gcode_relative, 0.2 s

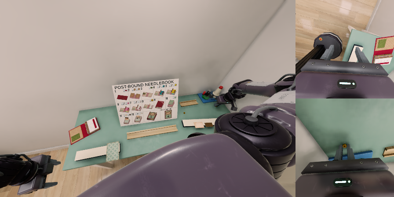R 252 -753 816, 19 -10 -98, 45 89 0, 12. L 330 329 919, 0 0 -100, 99 -15 0, 70. Base. Head -29 52. Camera 119 -38 1483, 54 -30 -79, -48 -88 0

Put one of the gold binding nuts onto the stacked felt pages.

T1 G91 G1 X0.2 Y1.6 Z24.8 A0.0 B0.1 C0.5 S7.9
